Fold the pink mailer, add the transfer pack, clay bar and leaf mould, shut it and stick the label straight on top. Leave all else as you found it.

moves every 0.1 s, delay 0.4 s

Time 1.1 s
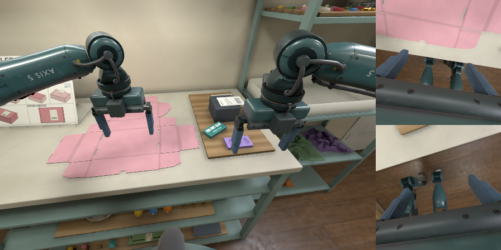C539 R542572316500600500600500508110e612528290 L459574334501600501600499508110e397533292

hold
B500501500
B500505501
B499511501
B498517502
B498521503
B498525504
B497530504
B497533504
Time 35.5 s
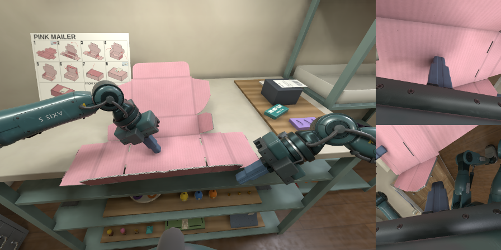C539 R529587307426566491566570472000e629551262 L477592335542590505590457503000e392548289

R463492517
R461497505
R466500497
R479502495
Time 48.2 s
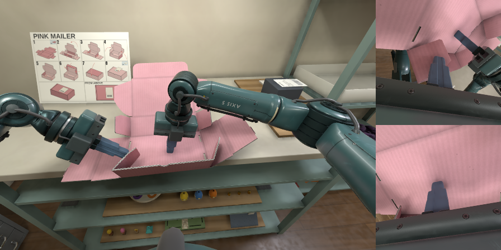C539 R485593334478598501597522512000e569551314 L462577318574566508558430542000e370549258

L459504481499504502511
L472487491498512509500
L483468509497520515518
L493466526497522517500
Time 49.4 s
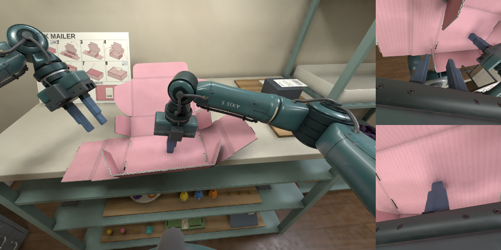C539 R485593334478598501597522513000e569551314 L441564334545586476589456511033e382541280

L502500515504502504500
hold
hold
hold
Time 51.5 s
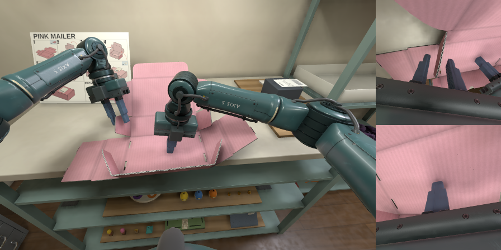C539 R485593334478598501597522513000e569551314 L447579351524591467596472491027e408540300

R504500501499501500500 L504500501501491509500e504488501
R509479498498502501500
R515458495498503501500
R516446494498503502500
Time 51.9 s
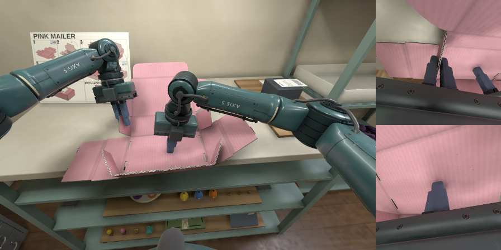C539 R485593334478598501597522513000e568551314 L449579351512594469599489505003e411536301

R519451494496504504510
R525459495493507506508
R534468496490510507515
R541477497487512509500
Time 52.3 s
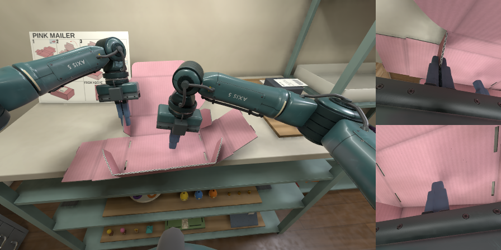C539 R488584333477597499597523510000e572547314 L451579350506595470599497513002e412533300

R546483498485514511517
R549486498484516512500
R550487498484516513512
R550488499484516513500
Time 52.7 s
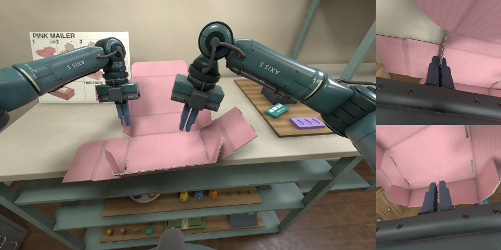C539 R498566331469595493595531498008e582542311 L451579351507595471599497513002e412533300

R547491499483516512514
R544496498483517512500
R540502497483517513518
R537508496482517514500
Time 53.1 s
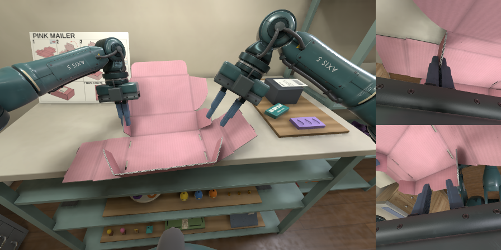C539 R519560330450585482585543469034e601546301 L451579351507595471599497513002e412533300

R533512496482517514520
R531515495483518513500
R526521493484517512518
R518530491485514511500
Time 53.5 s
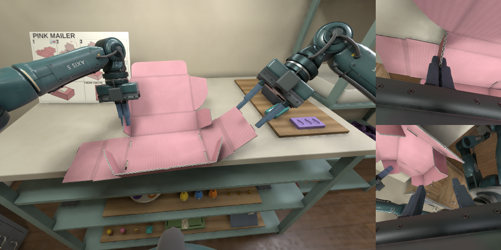C539 R538558329431569478565546440057e616550286 L451579351507595471599497513002e412533300

R509539488487512510515
R503545486489511509500
R491540486491509507512
R472528489494505504500
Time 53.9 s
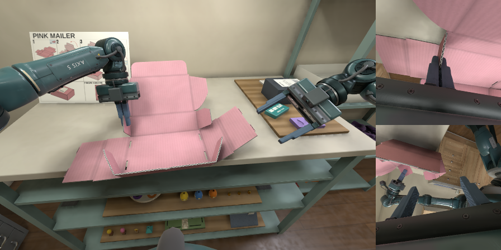C539 R551564327414548484538538416085e627552268 L451579351507595471599497513002e412533300

R468514492498502502500e498505505
R481505496
hold
hold
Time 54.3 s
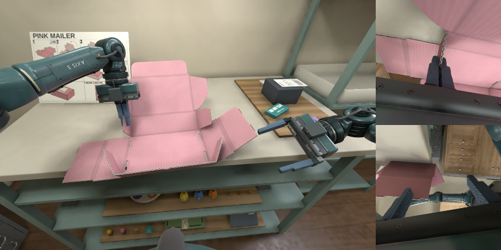C539 R552581322406534491518527405109e630550257 L450579351507595471599497513002e412533300

hold
hold
R500499500 L500500499
R500499499 L501499498
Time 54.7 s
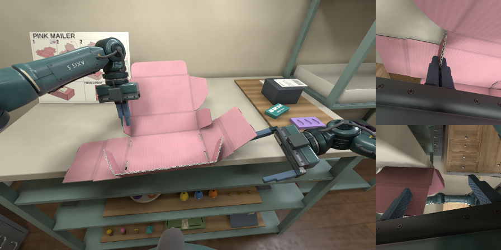C539 R544585320406532493516525405110e630552258 L451579351507595471599497513002e412533300

R500499499
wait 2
R497494506500498500500
R493487511501497501500
R486482509504497503500
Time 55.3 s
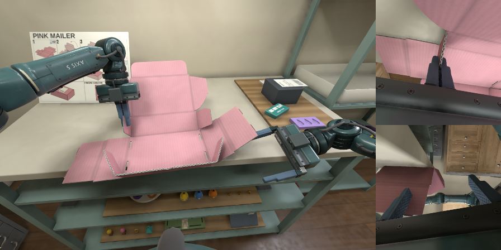C539 R544584320406532493516525405110e630552258 L451579350507595471599497513002e411533300

R479480503506498505500
R474481499507498506500
R472484498507498506500
R471489498507498506500
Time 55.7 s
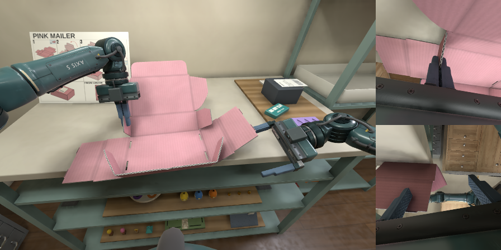C539 R542581322406531490519527405110e629553261 L451579350507595471599497513002e411533300

R471492498507498506500 L500500499501500501500
R475496498506499505500 L500501495510500502500
R481499499504499504500 L501502491521500503500
R486500498503499502500 L501503487528500504500
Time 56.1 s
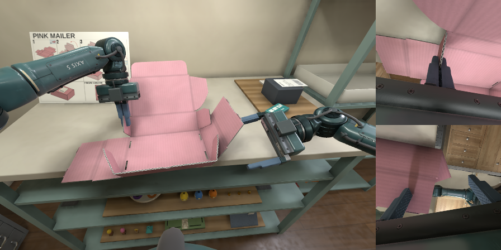C539 R531573322404525490519538409110e627556265 L451579350507595471599497513002e411533300

R488500499502499501500 L502505486530500505500
R492500500502500501500 L503507485531501505500
L504509484531501506500
R499500500500500500500 L504510486529501505500
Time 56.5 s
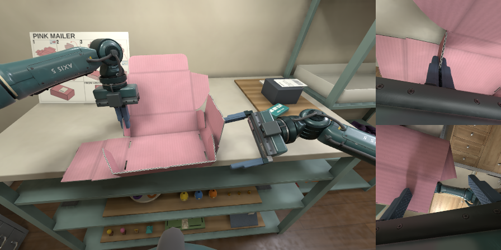C539 R521572322402519490518546413109e624561269 L451579348503600491599498513002e404532296

L503510489525501504500
L502511493517501503500
L501515496
L501516498
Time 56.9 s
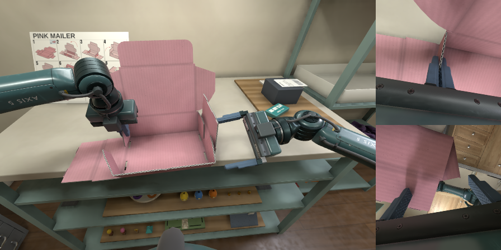C539 R518572321402518490518548414110e623563271 L452582342496593537599499513002e389532286

hold
hold
L500514500
hold
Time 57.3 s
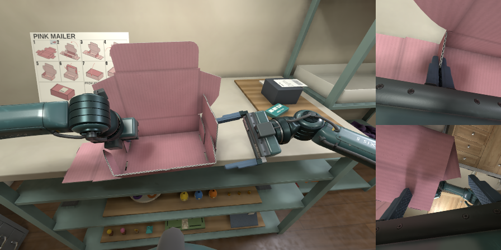C539 R518572322402518490518547414110e622563271 L452584340493581558599499513002e385535283

R500501502
R499502502
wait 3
R495500501499500500500
R490499499498502500500
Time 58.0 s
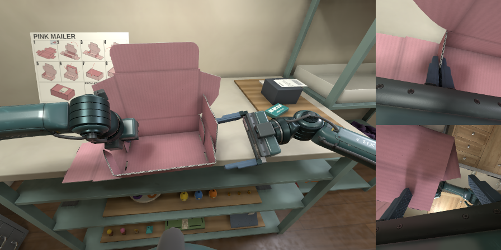C539 R518572322402518490518548414110e622563271 L452585340493581558599499513002e385535283

R487499499498505501500
R487500499499508503500
R488501500499510505500
R489501500499510506500
R490501500499509505500
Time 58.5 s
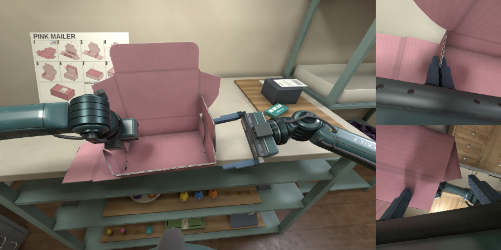C539 R516572321402518491517547413109e622563272 L452585340493581558599499513002e385535283

R490501501500508504491
R491503503506505504500e497509499
R492505505511502505484e494514501
R493504506509499503500e493513504
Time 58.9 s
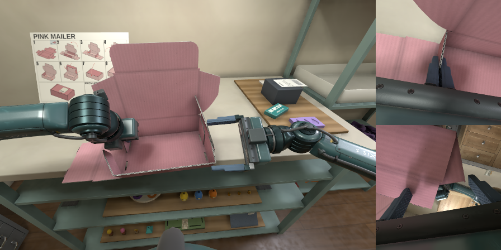C539 R512572321401512505501546411110e623564269 L452585340493581558599499513002e385535283

R494503505503497500490
R494502505500497498500
R494503504500497498491
R494503505500497498500
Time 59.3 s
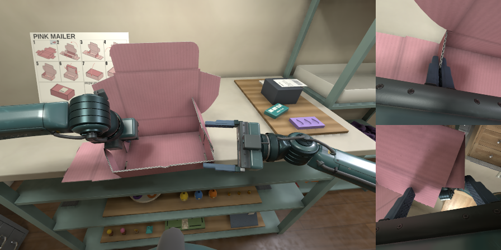C539 R509572322401504515490553416093e622568267 L452584340493582557599499513002e385535283

R494504503498497498495
R493505503494496496500 L500511501494501500500
R493506502491496495496 L499507501492501500500
R494507502488497495500 L499504501491501499500
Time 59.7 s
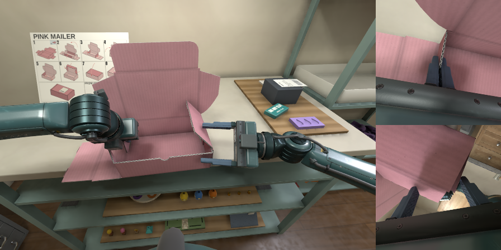C539 R508572324401504512492556417077e621569270 L452584340493582557599499513002e385535283

R495507502487498495496 L500502501492501499500
R497507502487500496500 L500501501494501500500
R498506501487501497500 L500501501496501500500
R497506502486501496500 L500501501497500500500
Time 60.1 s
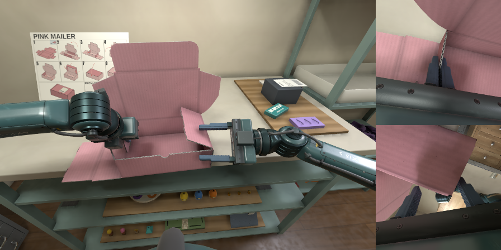C539 R506573324401509507498551414069e620568273 L452584340493583555599500513003e386534283

R496506502485501495500
R495506502485501495500 L500502500
R495506502487501497500
R496507501492500498500
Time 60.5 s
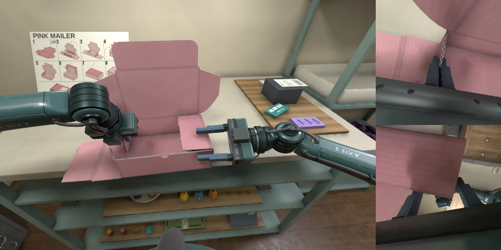C539 R505575324401514505501535406065e619565276 L452584340494587549599500512002e386533283

hold
hold
hold
L500501501500500500500
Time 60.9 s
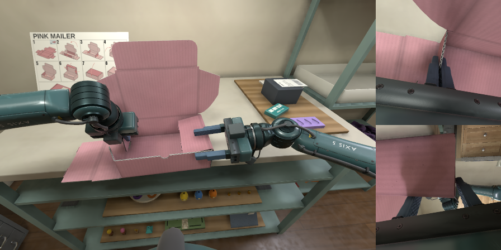C539 R504576325402520503501517401065e618562279 L452584340494587548599500513002e386533283

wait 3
L500501501500500500518
L500501500499501500500
hold
hold
L500500500500500500507
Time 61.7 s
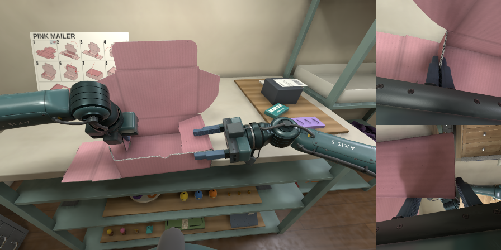C539 R503576325402520503501516401065e618562279 L452584340494587549599499513002e386533283

L501485493
L503465485499500499508
L513461485496501495500
L526471492492502489509
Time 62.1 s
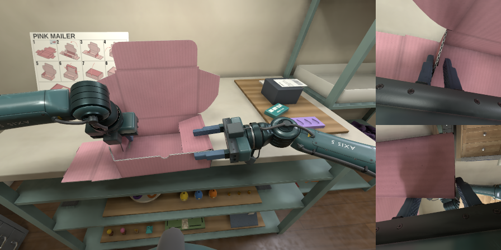C539 R503576325402520503501516401065e618562279 L452584340495588548599500512020e386533283

L541485502487504482500
L552494509484505476509
L557498512482505473500
L558498512482505473509
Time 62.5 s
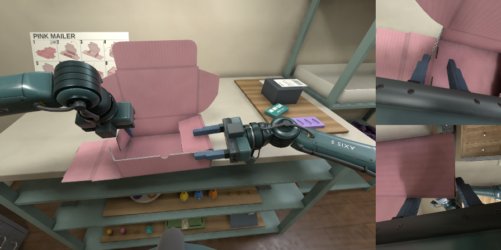C539 R503576325402520503501516401065e618562280 L454573335497589546599497512035e386529282

L557500511484505475500e526520521
L556504510487504479506e530520521
L553513508491503486500e531518519
L549522505496501493500
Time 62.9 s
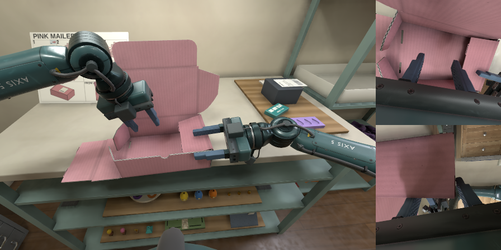C539 R503576325402520503501516401065e618562279 L474568337528593525595469509053e393532289

L532518502
L513509501
L502502501
hold
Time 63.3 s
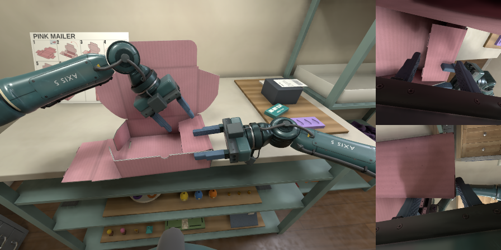C539 R503576325402520503501516401065e618562279 L498570340555583505582445512067e405540298

L501502501
L505510501
L511521502
L515524502
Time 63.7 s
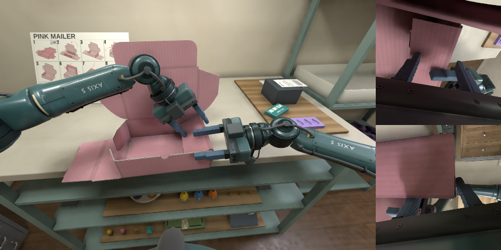C539 R503576325402521503501516401065e618562279 L506574341557582504581443513067e411542301

L514520502499500500489
L508513502
R499505500 L502508501500500499480
R499502500 L501503501
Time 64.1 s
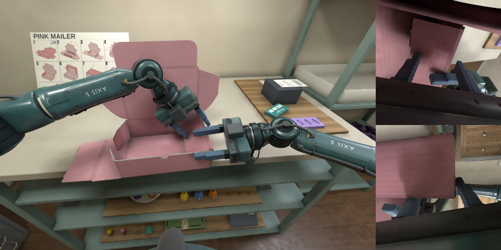C539 R503576325402521503501516401065e618562279 L508578341557582505581443513067e413544301

R499498500 L504500501500501500477
R499497500 L506499501
R499498501 L507499501
R500499501
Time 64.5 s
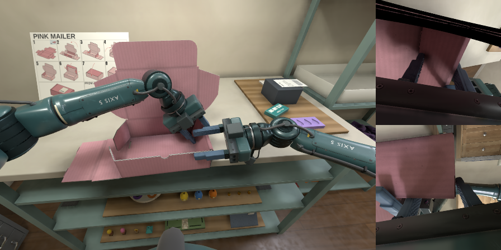C539 R503576325402521503501516401065e618562279 L512584342557582504581443513052e416546302

R500499501499500500500
L501502500
L501502500500500498490
hold
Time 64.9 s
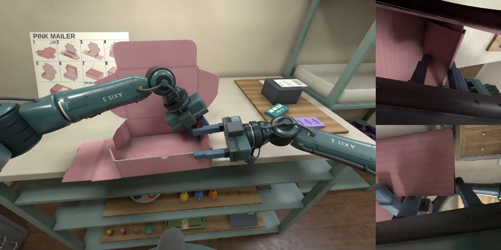C539 R503575325402521502501514401065e618561280 L514582342555583504582445512034e418545303

L501502500
hold
hold
R500504501
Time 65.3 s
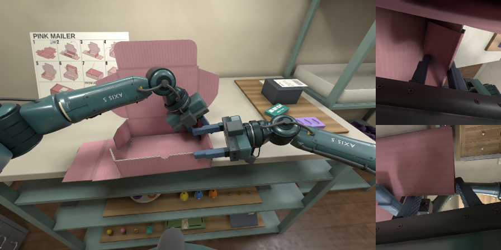C539 R503575325402521502501513401065e618561280 L514582342556582504582444512033e418545303

R500509501 L500503500499499500490
R500511501 L501503500
R500514501 L501504500
R500517501 L502505500500500498500
R500519501
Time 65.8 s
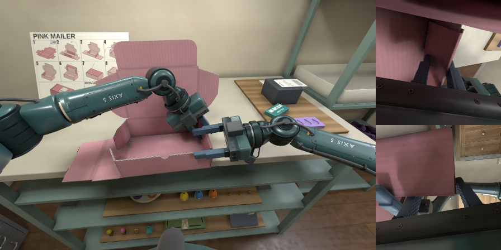C539 R503575325402521502501513401066e618562280 L514582342557582504581443512029e418545303

R500520501
R500521501
hold
hold
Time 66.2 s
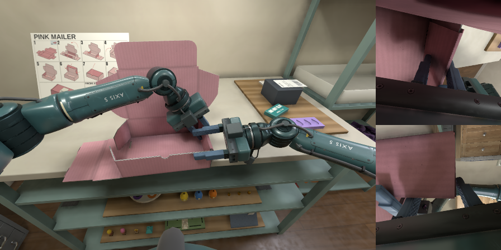C539 R503576325402520502501517402066e618563280 L514582343556583505582444512029e419545304

hold
hold
hold
L500502502500500500500
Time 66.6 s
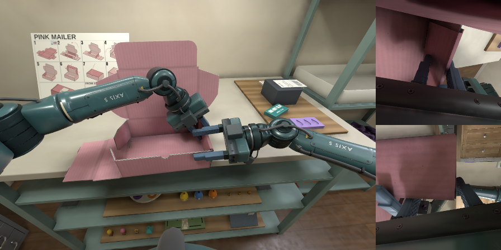C539 R503576325402520503501520402066e618563280 L514582343556583505582444512029e419545304

hold
hold
hold
L500502502500500500500
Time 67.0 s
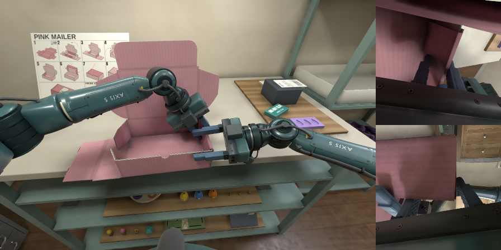C539 R503576325402520503501520402066e618563280 L514582343556583505582444512029e419545304

hold
hold
hold
R501512500 L500502502500500498510
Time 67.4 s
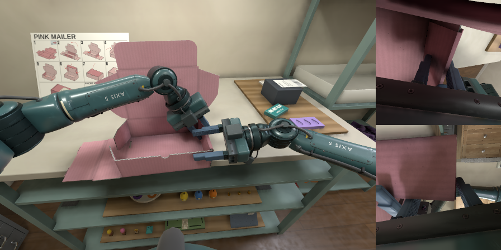C539 R503576325402520503501520402066e618563280 L514582343555584505583445512028e419545304

R501505500 L498499502499500497513
R500500499 L486486500499499496500
R500493498495500500508 L472472496
R500475496 L461467493
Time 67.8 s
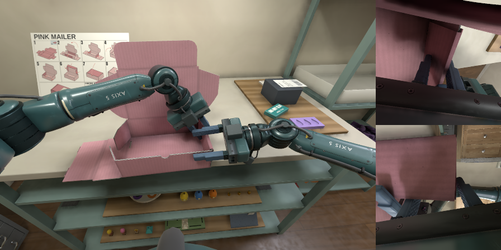C539 R503577325402520503501520402066e618563280 L514582343554584505583446512029e420544304

R499460496500498499510 L457471491499499499494
R494467498508493492500 L453482488499498499500
R489484501517488484503 L450492484499498500492
R486495504522485480500 L447498482498497500500
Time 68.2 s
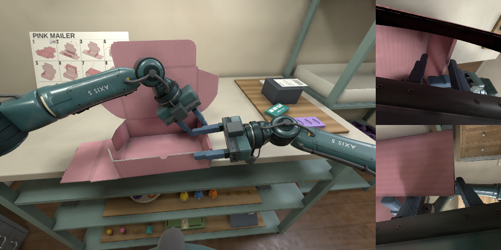C539 R503574324402521502501514401072e618562279 L506575341557582504581443513041e413543301

R487498506523484479504e474474533 L447498482498497500495
R487499506523484478500 L447499481498497500500e462500463
R487499507524484478504 L447498481499497500495
R485499507524484478500 L447498481499497500500
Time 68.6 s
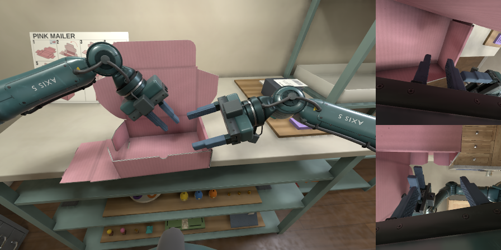C539 R500562324407536495516529406081e616553285 L486568336557582506580443516029e397541292

R483501507524484478503 L447498482498497500494
R480502507524483478500 L448498482498497500500
R477503507524483478504 L449500482498497500496
R474505507524484478500 L450507482498497500500
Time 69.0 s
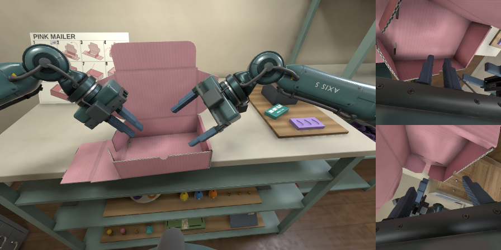C539 R494562326425565492549547426089e605542298 L464567328557582507579443521019e381542277

R471507507524484479504 L453513484499497500500
R467508507524484479500 L457523484499496500500
R465508507523484479504 L460531485498496500500
R463509507524484478500 L462537485498496500500
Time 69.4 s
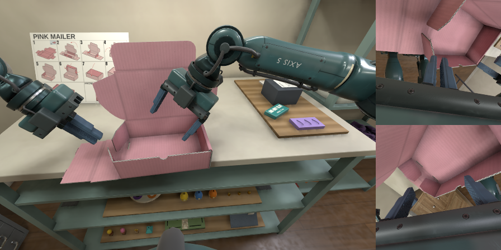C539 R485563329451587504579547460096e587530308 L442567321557582508578443526009e370542259

R462509506523485479506 L464539486498496500491
R458510502517488485500 L468539487499496500500
R457510499510492491500 L474539490499497500500
R472507499505497496500 L486539495
